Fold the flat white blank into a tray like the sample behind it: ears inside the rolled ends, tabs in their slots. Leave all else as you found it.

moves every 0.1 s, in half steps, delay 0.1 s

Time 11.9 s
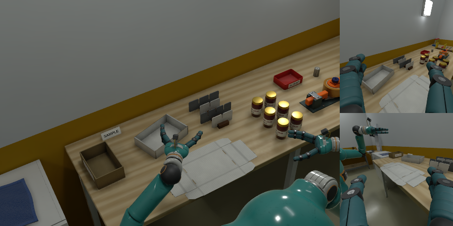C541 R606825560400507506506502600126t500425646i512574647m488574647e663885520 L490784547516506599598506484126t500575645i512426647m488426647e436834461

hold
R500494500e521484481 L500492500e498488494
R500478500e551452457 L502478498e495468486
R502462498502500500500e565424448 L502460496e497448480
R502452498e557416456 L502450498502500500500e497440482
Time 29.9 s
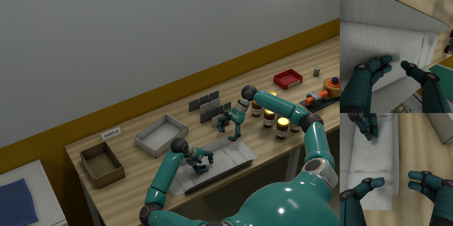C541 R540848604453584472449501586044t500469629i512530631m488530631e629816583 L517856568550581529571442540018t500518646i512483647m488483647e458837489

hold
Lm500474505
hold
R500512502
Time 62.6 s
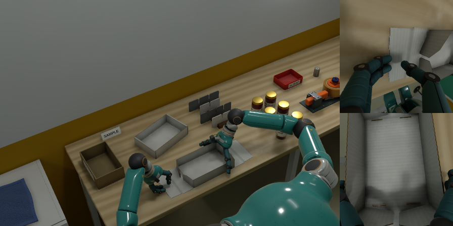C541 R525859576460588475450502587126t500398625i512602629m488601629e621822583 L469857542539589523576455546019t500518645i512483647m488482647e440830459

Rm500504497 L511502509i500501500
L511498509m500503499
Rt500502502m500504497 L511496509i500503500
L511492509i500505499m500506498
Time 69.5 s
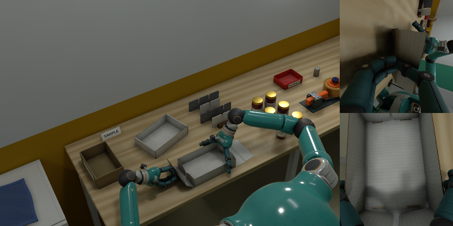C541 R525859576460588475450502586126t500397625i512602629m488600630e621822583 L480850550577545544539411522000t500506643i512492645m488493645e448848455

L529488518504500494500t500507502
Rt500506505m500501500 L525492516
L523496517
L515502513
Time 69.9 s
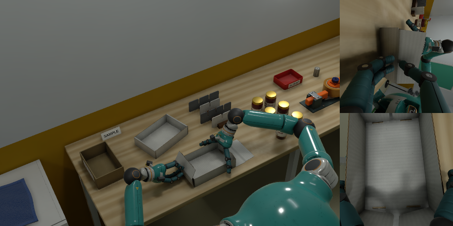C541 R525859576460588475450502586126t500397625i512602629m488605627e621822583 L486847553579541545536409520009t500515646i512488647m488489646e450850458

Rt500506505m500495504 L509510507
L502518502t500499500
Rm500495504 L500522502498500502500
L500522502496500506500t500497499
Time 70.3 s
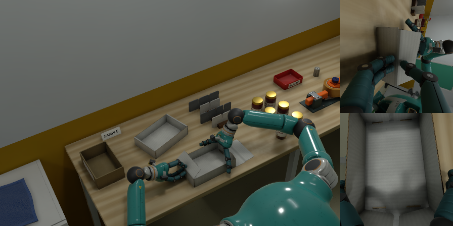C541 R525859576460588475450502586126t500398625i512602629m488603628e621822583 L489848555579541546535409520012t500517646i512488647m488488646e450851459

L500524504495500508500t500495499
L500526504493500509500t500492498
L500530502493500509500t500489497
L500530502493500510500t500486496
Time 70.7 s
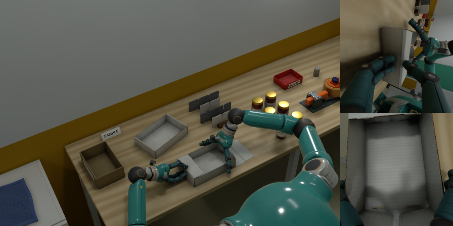C541 R525859576460588475450502586126t500398625i512602629m488601629e621822583 L489851555578544545539410521017t500523648i512488647m488488646e450850459

R498530498 L500530502491500511500t500487496i500501500
Rm500499501 L500526502493500509500t500485495i500504499m500504499
Lt500480492i500508497m500508497
Lt500473489i500510496m500512495
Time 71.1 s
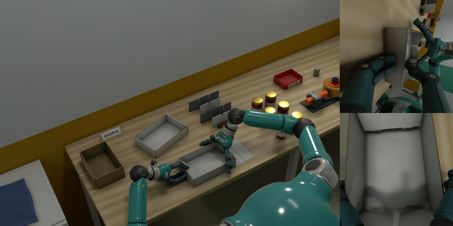C541 R525859576460588475450502586126t500398625i512602629m488601629e621822583 L489853555575550544544413524019t500525648i512490646m488489646e449849460

Rm500499501 Lt500468486i500512495m500513494
Lt500463484i500514494m500516493
Rm500499501 Lt500460481i500517493m500517492
Li500518492m500517492
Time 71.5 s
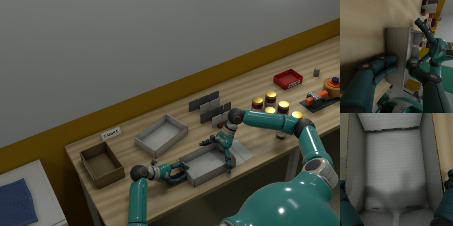C541 R525859576460588475450502586126t500398625i512602629m488602629e621822583 L489853555574551544544414525017t500526648i512491645m488491645e449849460

Rm500499501 L500514502496500502500t500475491i500510496m500510496
L500502502494500504500t500496499i500501499m500501500
Rm500499501 L502490504493500509500t500501500i500498500m500497501
L506482506489500517500t500503500i500496501m500496501
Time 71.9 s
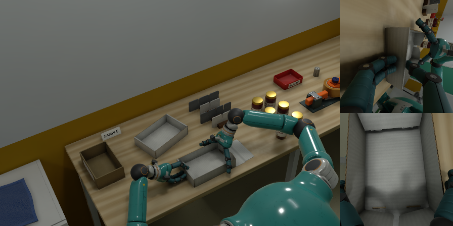C541 R525859576460588475450502586126t500398625i512602629m488602629e621822583 L489853555573553543546415526016t500526648i512492645m488493645e449848460

L509480507486500525500t500505500i500495501m500496500
Rm500499501 L511486509482500531500t500505500i500495500m500496500
L511494509480500533500
L511498509480500533500t500501500i500498500m500498500
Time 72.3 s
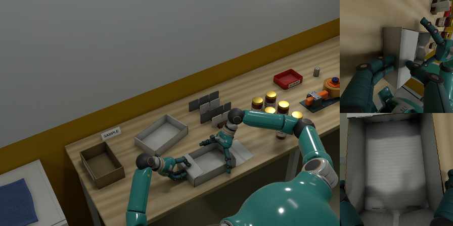C541 R525859576460588475450502586126t500398625i512602629m488602628e621822583 L491849556563569536560428535026t500530648i512487646m488487646e446839467

L509504509480500533500i500499500m500499499
L509510507480502533500
L509516507480502533500t500499500
L509520507480500533500
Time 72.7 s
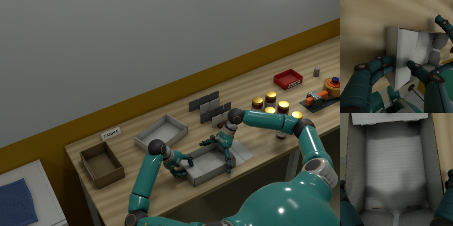C541 R525859576460588475450502586126t500398625i512602629m488603628e621822583 L492850557543587525575450543030t500531648i512485645m488485645e447829477

L507520508480500533500m500501500
L507520508480500533500t500499499i500502499
L506518506484500529500e519464539
L504514504491500517500m500502500e507474520
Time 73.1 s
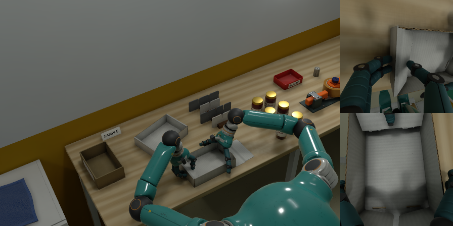C541 R525859576460588475450502586126t500398625i512602629m488603628e621822583 L493853558520597511584477549029t500531648i512484645m488484645e451822487

Lt500495498i500498501m500497501
Lt500491497i500501500m500501500
Lt500487496i500505499m500505499
Lt500485495i500511496m500512496
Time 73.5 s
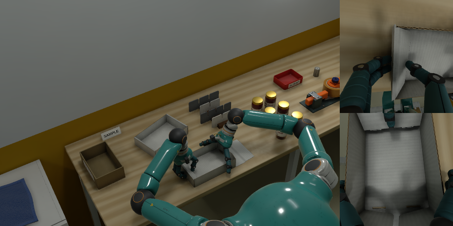C541 R525859576460588475450502586126t500398625i512602629m488603628e621822583 L493855558512599508586486550027t500527646i512483646m488483646e452818490

L498502502t500480492i500519492m500519492
R500528498 L498502502t500479490i500523489m500523489
L498500502t500484493
L498498502t500483493i500522490m500522490
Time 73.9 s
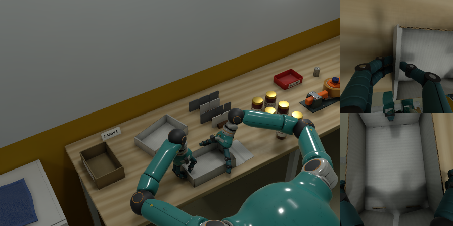C541 R525859576460588475450502586126t500398625i512602629m488603628e621822583 L493855557512599507586486550008t500513641i512488644m488488644e452819490

L498496502500500500500t500483493
L498496502t500483493i500521490m500521490
Rt500505506m500498502 L498496502t500483492i500522489m500522489
Lt500483493i500521489m500521489
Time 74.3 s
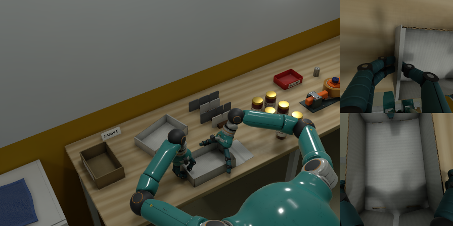C541 R525859576460588475450502586126t500398625i512602629m488603628e621822583 L492855557512599507586486550001t500510641i512492644m488492644e452818489

Rt500506506 L500496502
Li500522489m500522488
Rt500509507
Lt500481491i500523488m500523488
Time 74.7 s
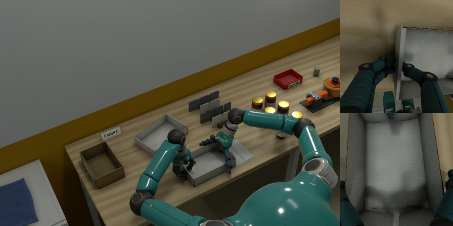C541 R525859576460588475450502586126t500396625i512602629m488603628e621822583 L492855557512599507586486550001t500511643i512493644m488493644e452818489

Rm500497503
L502502504
Rm500496503 L502508504
Rt500508506m500495504 L502512504i500523486m500523486
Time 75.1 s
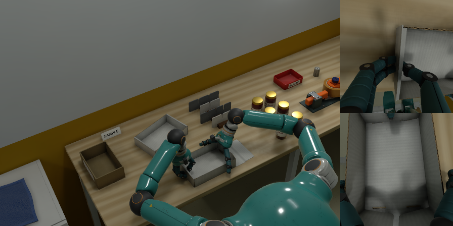C541 R525859576460588475450502586126t500398625i512602629m488604627e621822583 L492855557512599507586486550001t500512643i512494645m488494645e451818489

L502516504
L502520504
L502524504
Rt500505505 L502524504
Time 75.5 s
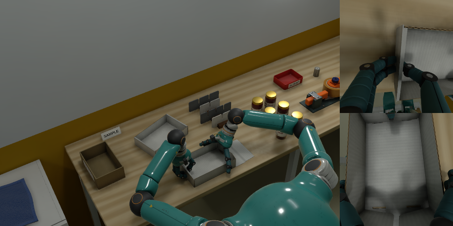C541 R525859576460588475450502586126t500400626i512602629m488601629e621822583 L492855557512599508586486550000t500512643i512494644m488494644e451819489

Lt500476486i500517491m500517491
Rt500505505m500499502
Rm500499501 L502522504
Lt500479488i500516492m500516492
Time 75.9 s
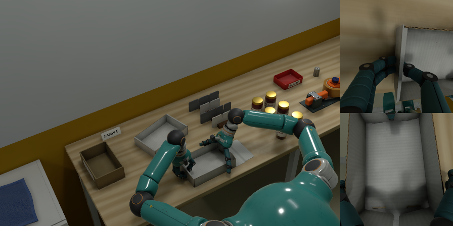C541 R525859576460588475450502586126t500398625i512602629m488605627e621822583 L492856557512599508586486550000t500511643i512494644m488494644e451819489

L500516502t500490496i500508497m500508497
Rm500497503 L500510502t500501500i500501500m500501500
L500506502500500500500t500502500i500499500m500499500
L500502502t500503500i500497500m500497500
L500492502t500503500i500496500m500496500
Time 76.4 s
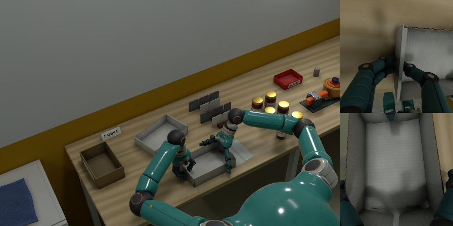C541 R525859576460588475450502586126t500398625i512602629m488604627e621822583 L492855557512599508586486550005t500514643i512492644m488492644e451819489

Rm500495504 L500478502500500498500t500511501i500486501m500486501
L498458502502500496500t500511502i500484502m500484502e494468500
Rm500495504 L496440502502502494500e490452497
L496434502503506492500e492456497
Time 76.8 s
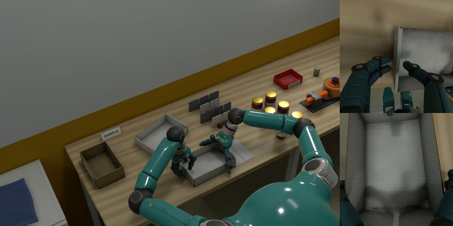C541 R525859576460588475450502586126t500398625i512602629m488601629e621822583 L492849557513599509585484549028t500524645i512479645m488479645e451816489

L498436502507510491500i500497501m500497501
Rt500507506 L494454500512518493500
Rm500498502 L492474499512526495500t500501500
L492488499514530497500
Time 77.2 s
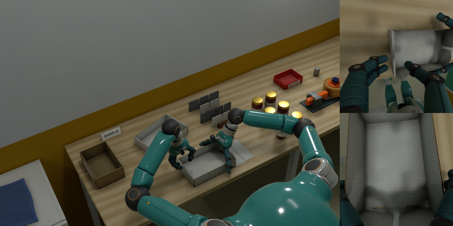C541 R525859576460588475450502586126t500398625i512602629m488601629e621822583 L491837556520597513589477539035t500526645i512474647m488474647e449808487

Rm500499501 L494490500514530497500
R500510498 L492492501514530497500
R502484500 L492490501514530497500
R504450502 L492490499514530497500
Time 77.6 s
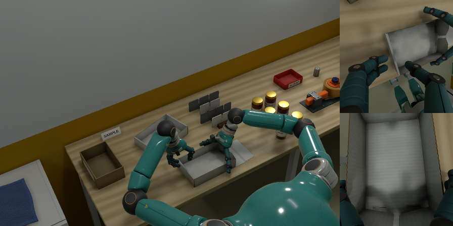C541 R525858576461588474450503586126t500400627i512602629m488602629e621822583 L490834556525595518595472515035t500527645i512474647m488474647e447809484

R506418502m500499501 L494490496514530497500
R508416501t500496497m500501499 L496490496512528497500
R506428504t500494495 L496492498512524497500
R504454504 L496496500508516497500
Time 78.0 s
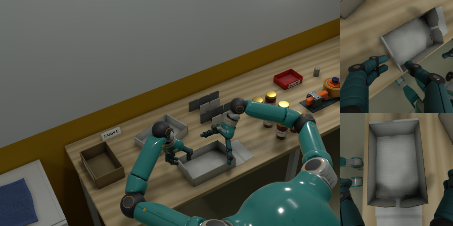C541 R526843577459588474450502587126t500402629i512602629m488601630e621816584 L489832556531593522595470492036t500527645i512474647m488474647e445810481

Rt500497497m500501499
hold
hold
hold
hold
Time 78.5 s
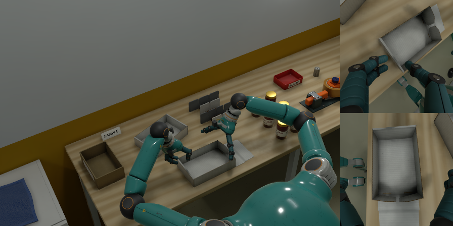C541 R527839577459588474450502587126t500398626i512602629m488601629e621813584 L488831556533592522594470487036t500527645i512474647m488474647e444811480

L500500498
hold
L500500498
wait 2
L500502500
Lt500507502i500493502m500493502
Lt500529502i500471502m500471502
Lt500554494i500451496m500451496
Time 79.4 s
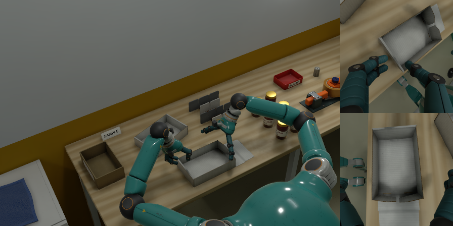C541 R527839577459588474450502587126t500398626i512602629m488601629e621813584 L488831555533592522594470487038t500528646i512473647m488473647e444811480

Lt500562481i500437483m500437483
Lt500547479
Li500470483m500470483
hold
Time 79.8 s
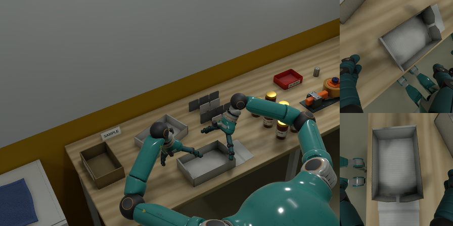C541 R527839577459588474450502587126t500398626i512602629m488601629e621813584 L488831555533592522594470487126t500591634i512411638m488411638e444811480

Lt500505495
Lt500506495i500497498
Lt500502497
R502500502498502498500t500507506i500492505m500492505 L502500500500502500500
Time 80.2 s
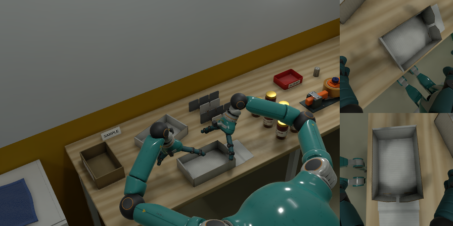C541 R527839577459588474450502587126t500398626i512602629m488601629e621813584 L488831555533592522594470487126t500600627i512400630m488400630e444811480

R508498505496510496500t500512510i500487508m500487508 L504502504502508502500t500500499
R515498509492520495500t500512510i500488507m500487508 L508504505506514502500
R523498513488528493500t500512509i500489507m500489508 L512504507508520503500
R527498514485532491500t500511508i500489507m500488508 L512506507510522503500
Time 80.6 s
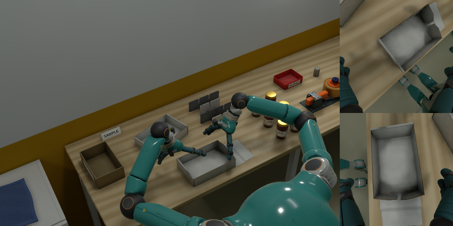C541 R528838578460588475457506590126t500408634i512591636m488590636e622812584 L489832556533592522594471481126t500601626i512397628m488400630e445811481

R529496516485532491500t500511508i500488508m500488508 L513506509510524503500
R527498514485532491500t500511507i500489507m500486506 L513506509510524503500
R527498514485534491500t500511504i500489505m500487504 L515504511510524503500
R527498516485534491500t500510502i500488503m500489502e526482496 L515506509510524503500
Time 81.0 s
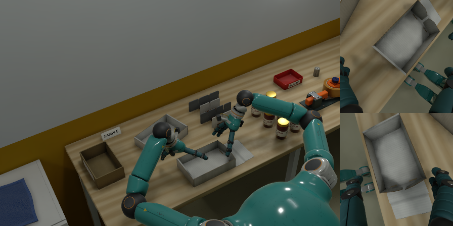C541 R534838581459588475480518596126t500421643i512579644m488577645e628811583 L492833558534591523590475463126t500601626i512397628m488400630e446812482

R527498516485532491500i500489501m500487500 L513506509510524503500
R527496516485532491500t500503500i500488500m500488500 L513506509510524503500
R527498514485532491500t500503500i500489500m500489500 L513504509510522503500
R527498516485534491500t500509500i500489500m500488500 L515506509510522503500
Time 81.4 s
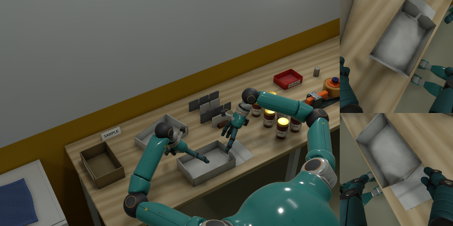C541 R540837585459588476506529596114t500431646i512564647m488560647e634808582 L495834560536590524582481446126t500601626i512397628m488400630e447814484

R527498514485534491500t500510500i500489500m500488500 L515506509510524503500
R527498514485532491500t500510500i500489500m500489500 L513506509508524503500
R527498516485532491500t500509500i500489500m500488500 L513504509508524503500
R529498516485532491500t500509500i500488500m500488500 L513504509510524503500
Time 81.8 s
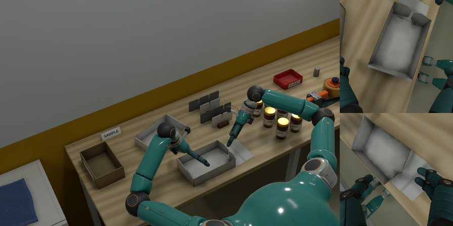C541 R546837588459588477531538587090t500441646i512550647m488547647e639806581 L498835562538590523571488431126t500601626i512397628m488400630e449815486

R529496514485532491500t500509500i500488500m500488500 L515504509510524503500
R527496514485534491500t500510500i500488500m500488500 L515510509510522503500
R527498516485534491500t500510500i500488500m500488500 L515518511510522503500
R527500516485532489500t500510500i500488500m500488500 L513528509508520503500
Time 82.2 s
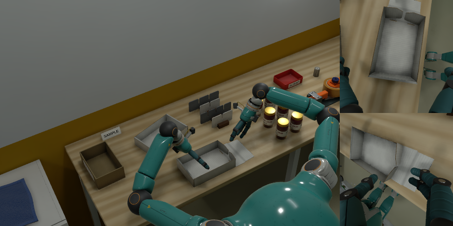C541 R552836591459589477554543572066t500452646i512536647m488533647e643804579 L501836564540589523558495419126t500601626i512397628m488400630e450816488

R527502516485532489500t500510500i500488500m500488500 L510534507506514502500
R527510516487530491500t500512500i500488500m500494500 L508538505504508500500
R527530514490526495500t500512500i500494500m500495500 L506536502
R523546513492518495500t500513500i500495500 L504532502
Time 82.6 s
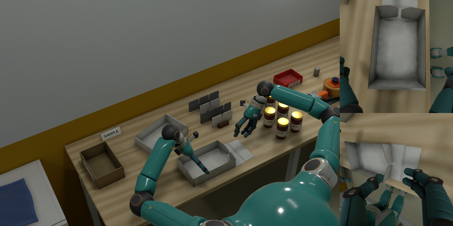C541 R558837595461589478572545552039t500465646i512522647m488520647e647802578 L504843566541588523549500413126t500601626i512397628m488400630e452820489

R517548509496508496500t500513500 L504530502
R510546505t500506498i500493498m500494498 L504530502
R506544504t500503500i500499500m500499500 L504530502
R506540504t500503500 L504530502
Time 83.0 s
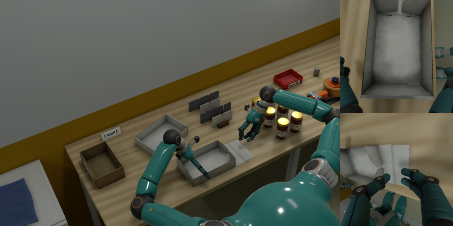C541 R562847597461589477578545544021t500479646i512517647m488516647e651804576 L504850566541588523549500413126t500601626i512397628m488400630e452823488

R506534504 L502524502
R504524504 L502516502
R502512502m500501500 L500508500
hold
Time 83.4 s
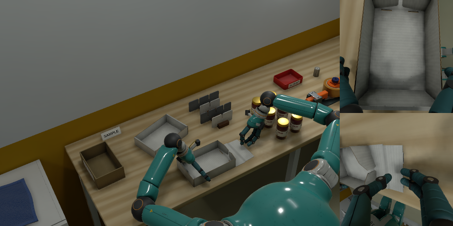C541 R563854598461589477578545544018t500482646i512517647m488516647e652806576 L505855566541588523549500413126t500601626i512397628m488400630e452826488

R500500500500502500500
hold
hold
hold
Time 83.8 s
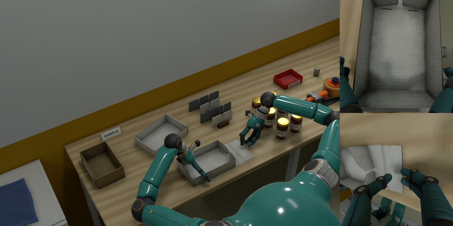C541 R563855598461589478578545544018t500482646i512517647m488517647e652806575 L505855566541588523549500413126t500601626i512397628m488400630e452826487

hold
hold
L500498500
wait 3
L500508502
L500526502
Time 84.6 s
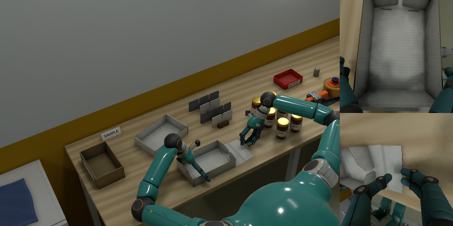C541 R563854598461589478578545544018t500482646i512517647m488517647e652806575 L505855566541588523549500413126t500601626i512397628m488400630e452826487

L500540500
L500542500
L498542502m500497498
L496538502
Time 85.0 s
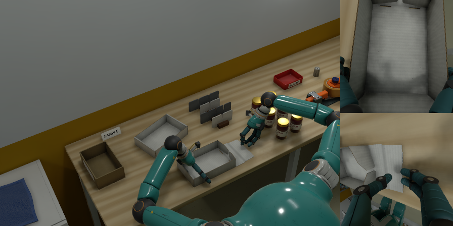C541 R563854597461589478578545544018t500482646i512517647m488517647e652806575 L506858566542588523549499413126t500602625i512397628m488400630e453828487

L498534502m500497498
Lt500501500
R498500502
Lm500501501
Lt500499501m500502502
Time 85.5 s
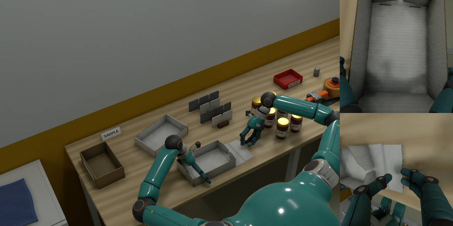C541 R563854597461589478578545544018t500482646i512517647m488517647e652806575 L505858566541589522549499413126t500603625i512397628m488395626e453827488

R498502504 Lm500503502
R498506504 L498532502
R498512504 L498530502t500498501m500503502
R498514502 L498528502
R498514502
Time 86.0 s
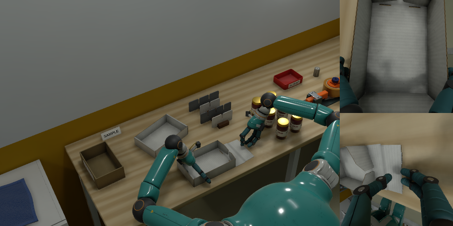C541 R563856597461589478578545544018t500482646i512517647m488517647e652807575 L505858566541589522549499413126t500602625i512397628m488400630e453827488

R498512502 Lt500499501m500498499
R500512502
R500512502
R500514502e504496498 Lm500501501
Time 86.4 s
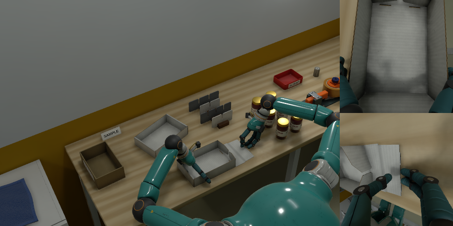C541 R563858597461589478578545544018t500482646i512517647m488517647e652808575 L505858566541589522549499413126t500602625i512397628m488396627e453827488

R498502502
hold
Lm500502502
Ri500501500
Lm500503502
Rm500501500
R496502502i500501500 Lm500503502
R494502500m500502500
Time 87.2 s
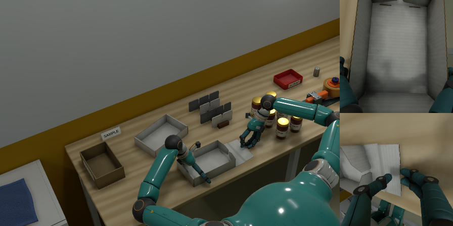C541 R563858597461589478578545544017t500482646i512517646m488516646e652807575 L505858566541589522549499413126t500602625i512397628m488399629e453827488

R490502499
R488502497 Lm500499499
R488502497m500501501 Lm500498499
R488502497
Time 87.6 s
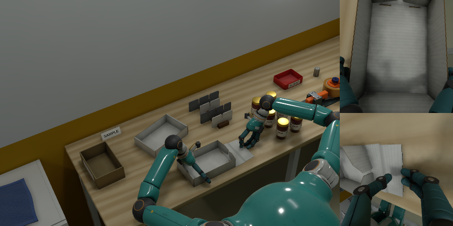C541 R562858596461589478578545544018t500482646i512517646m488517646e651807576 L505858566541589522549499413126t500602625i512397628m488400630e453827488

R486502495i500499500m500500501 Lm500498498
R500504504
Ri500496499m500497500
Rm500497500 Lt500499502m500498499
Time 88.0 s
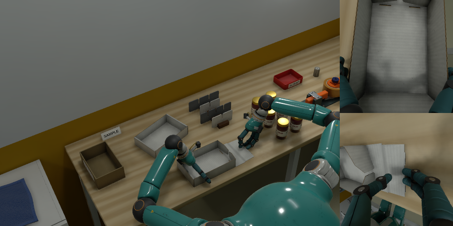C541 R561857596461590478578545544020t500482646i512519647m488520647e651807576 L505858566541589522549499413126t500602625i512397628m488399629e453827488

Ri500499500m500498500
Lm500498499
Lm500501501
R494504500 Lm500503503
R490504497 Lt500496503m500504503
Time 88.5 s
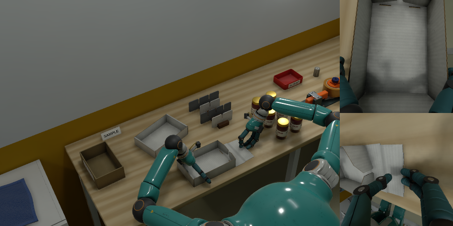C541 R561858596461589478578545544018t500482646i512517647m488517647e651807576 L505858566541589522549499413126t500604624i512397628m488394626e453827488

R486502495 Lm500504503
R486498495 Lt500496503m500504503
R486496495498498502500m500496499
R488492495i500496499m500494498
